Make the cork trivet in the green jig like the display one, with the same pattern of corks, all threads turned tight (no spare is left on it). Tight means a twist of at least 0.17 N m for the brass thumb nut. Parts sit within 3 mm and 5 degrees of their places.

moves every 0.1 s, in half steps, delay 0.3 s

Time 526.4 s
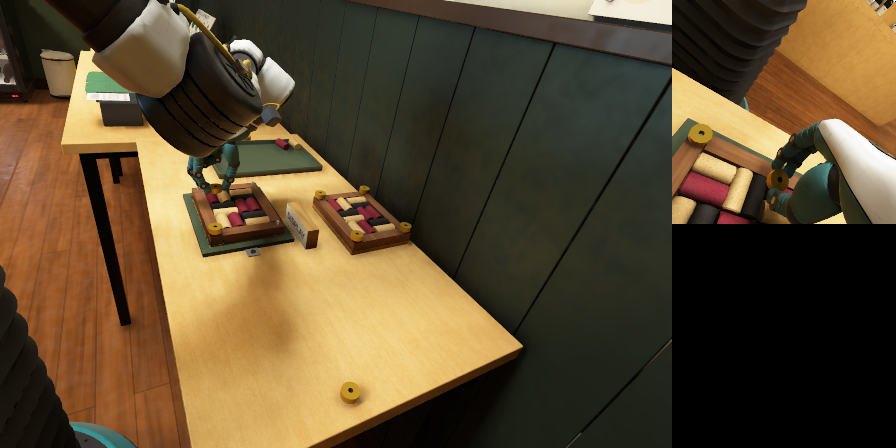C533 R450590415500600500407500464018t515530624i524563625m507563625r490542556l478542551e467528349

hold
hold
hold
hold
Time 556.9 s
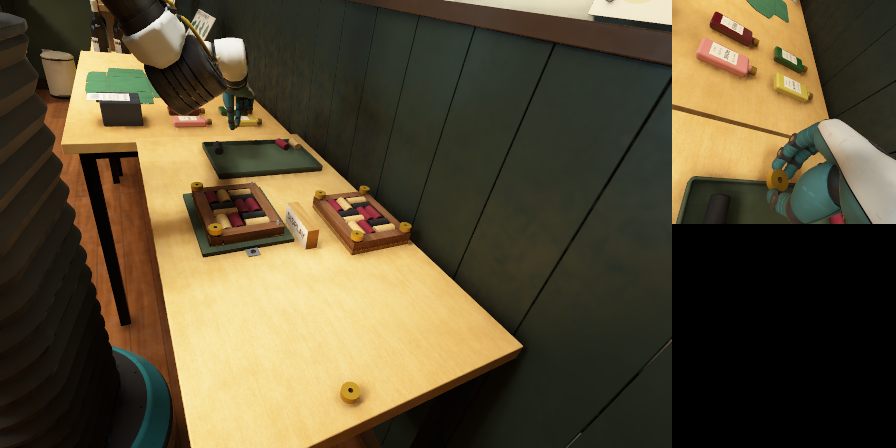C533 R440590507500600500495500600017t515530624i524563625m506562626r490543556l478542551e444537403

B499517435
B499519429
B499520425
B499520422
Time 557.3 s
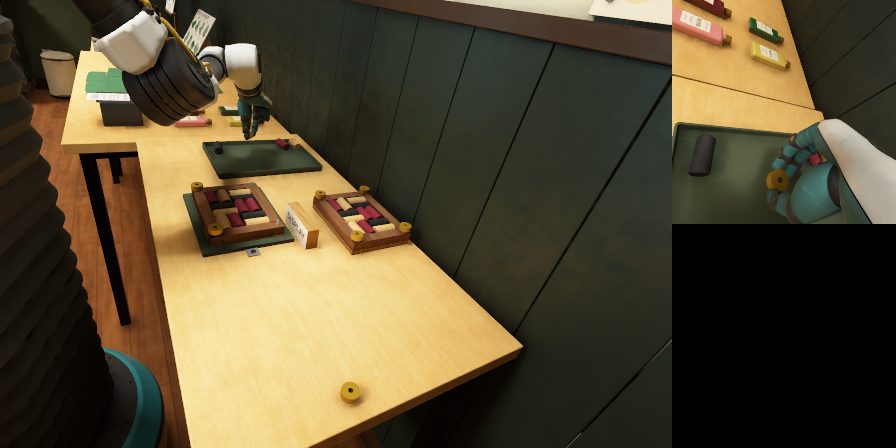C533 R458589487500600500514500599017t515530624i524563625m506562626r490543556l478542551e443537383

B498521420
B498521419
B499520422
B499519424
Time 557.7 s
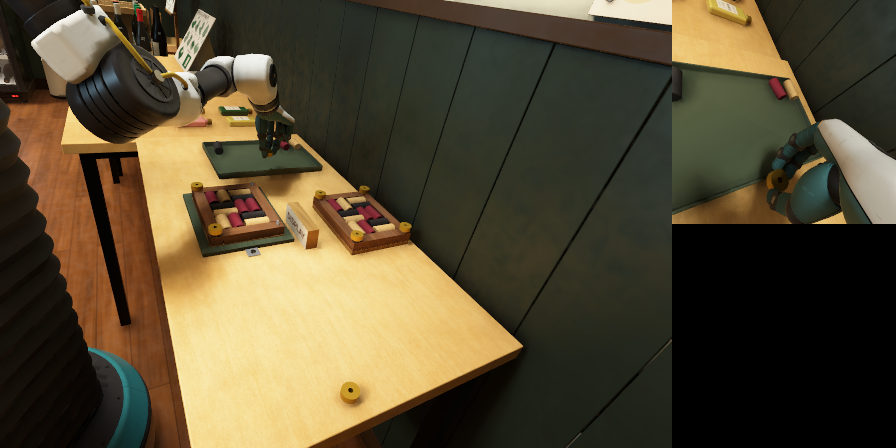C533 R475589458500600500536500593017t515530624i524563625m506562626r490543556l478542551e436537361

B499518429
B499517436
B499515442
B499513451
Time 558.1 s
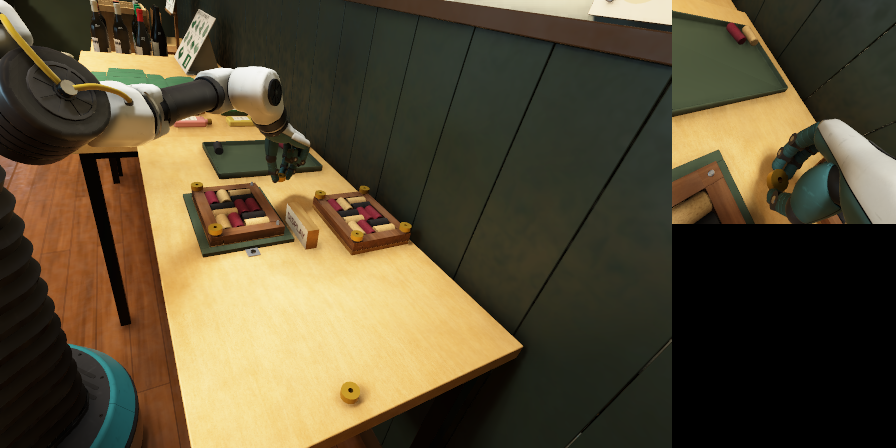C533 R483589430500600500554500584017t515530624i524563625m506562626r490543556l478542551e428537345

B499510461
B499508470
B500505481
B500502491
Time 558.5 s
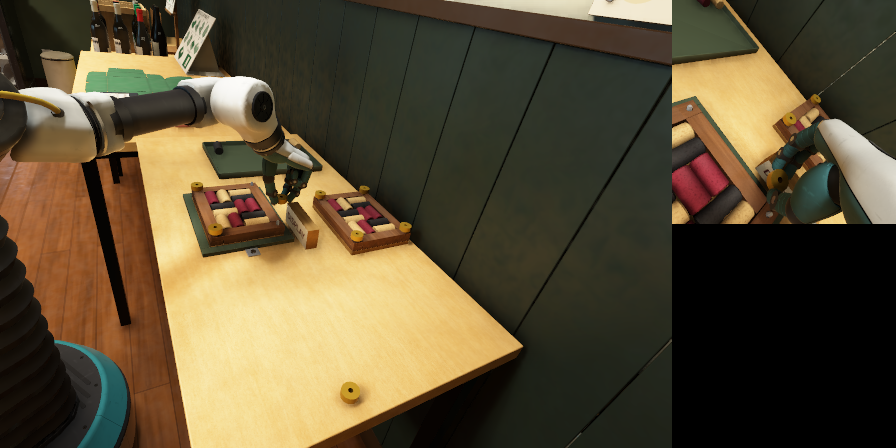C533 R486589407500600500567500574017t515530624i524563625m506562626r490543556l478542551e417537331

hold
hold
hold
hold
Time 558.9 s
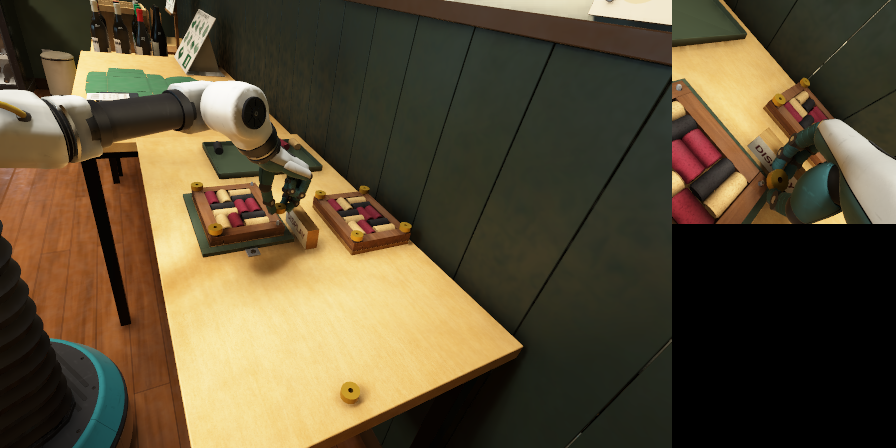C533 R487589400500600500571500571017t515530624i524563625m506562626r490543556l478542551e412537326

R493508505500500497500
R491520508498498496500
R492518506
hold
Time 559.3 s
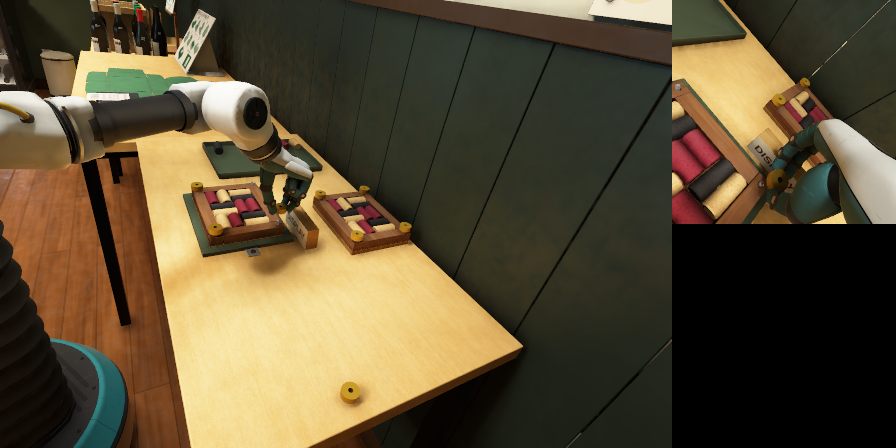C533 R487590400500600500571500571017t515530624i524563625m506562626r490543556l478542551e412537327

hold
hold
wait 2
R500496500
R502498501
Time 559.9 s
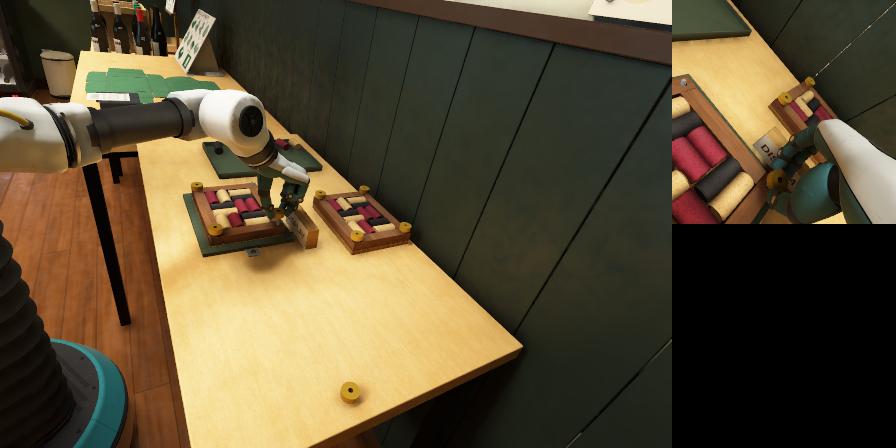C533 R486593401502600499570500571017t515530624i524563625m506562626r490543556l478542551e410539329

hold
hold
hold
R497502500
R496506499502500501500
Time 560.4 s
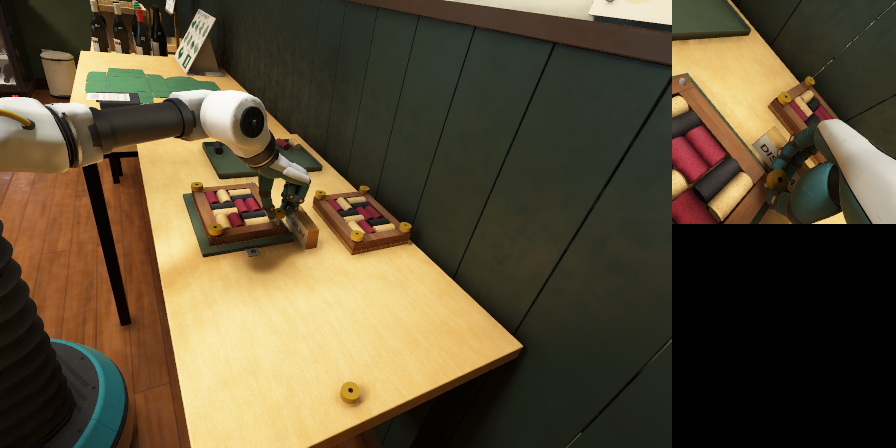C533 R486593401501600499570500571017t515530624i524563625m506562626r490543556l478542551e410539329

R496508499
R497506500
R497504500
R499502502
R499502502
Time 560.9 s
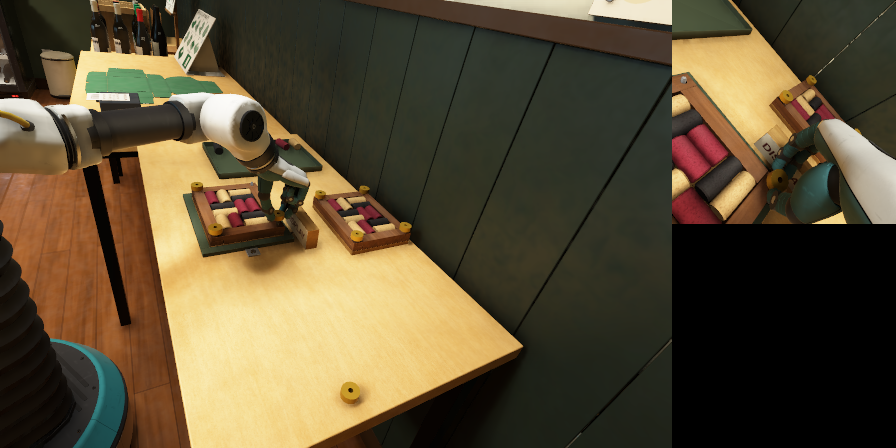C533 R486595401501600500570500571017t515530624i524563625m506562626r490543556l478542551e410539329

R499502502500506500500
R497500500500536500500
R497498500500568500500
R497498500498592499500
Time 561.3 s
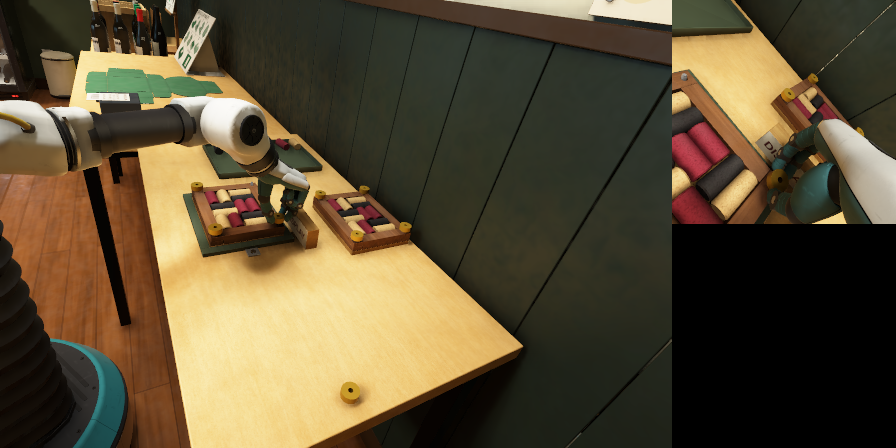C533 R486596401501600500570500571017t515530624i524563625m506562626r490543556l478542551e410540330

R497498500498600499500
R497498500498602499500
R497498500500604500500
R497498500500602500500
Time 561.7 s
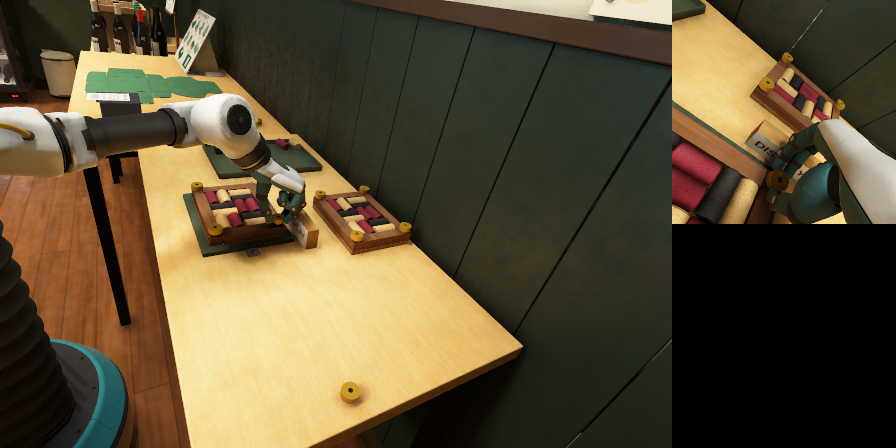C533 R486596401500600500592500540017t515530624i524563625m506562625r490543556l478542551e404543336

R497498500497600500500
R497496500497572500500
hold
R497498500500508500500
